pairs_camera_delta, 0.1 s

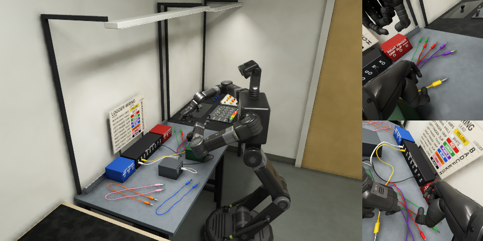R 38 24 2175, 1 91 42, -98 9 -18, 16, tips 17 25 106, 17 69 108, 6 43 74, -10 40 66, -22 39 60. L 110 163 2169, 23 78 58, 68 30 -67, 17, tips 17 -25 106, 17 -69 108, 7 -43 74, -10 -40 66, -22 -39 60. Base. Camera 1947, -1 -90 -43

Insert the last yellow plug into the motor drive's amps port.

R: position x=+0 y=+0 z=+0 rotation rx=+0.1 ry=+0.0 rz=+0.0 grip=-1 thumb thumb_x=+0 thumb_y=+0 thumb_z=+0 middle middle_x=+0 middle_y=+0 middle_z=+0 little little_x=+0 little_y=+0 little_z=+0 | L: position x=+2 y=+6 z=+11 rotation rx=+0.7 ry=+0.2 rz=-0.4 grip=+1 thumb thumb_x=+0 thumb_y=+0 thumb_z=+0 index index_x=+0 index_y=-1 index_z=+0 middle middle_x=+0 middle_y=+0 middle_z=+0 little little_x=+0 little_y=+0 little_z=+0 | base forward=+0 left=+0 turn_left=+0.0
